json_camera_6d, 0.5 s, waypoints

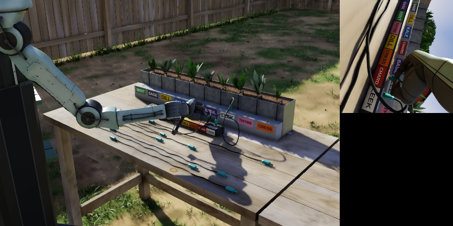R 181 21 1764, 89 29 36, -22 -42 88, 0, tips 21 41 129, 24 66 132, 8 55 76, -14 52 68. Base. Camera 760, -3 -92 -38
{"arm": {"position": [0.181, 0.021, 1.764], "rotation": [-0.410, 0.859, 0.307, -0.220, -0.420, 0.881], "gripper": 0.000, "thumb": [0.021, 0.041, 0.129], "index": [0.024, 0.066, 0.132], "middle": [0.008, 0.055, 0.076], "ring": [-0.014, 0.052, 0.068]}, "base": [0.000, 0.000, 0.000]}

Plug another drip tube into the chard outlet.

{"arm": {"position": [0.181, 0.042, 1.773], "rotation": [-0.415, 0.857, 0.305, -0.220, -0.420, 0.881], "gripper": 0.000, "thumb": [0.026, 0.067, 0.114], "index": [0.030, 0.041, 0.113], "middle": [0.008, 0.055, 0.075], "ring": [-0.014, 0.051, 0.068]}, "base": [0.000, 0.000, 0.000]}
